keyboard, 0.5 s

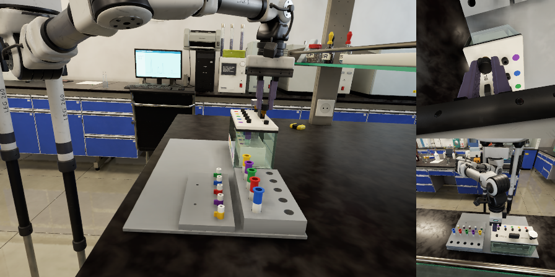R 152 108 664, -1 100 1, -100 -1 1, 18. Base. Camera 302, 1 30 95, 100 -4 0

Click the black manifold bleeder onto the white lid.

> d9 f5 w10 x18
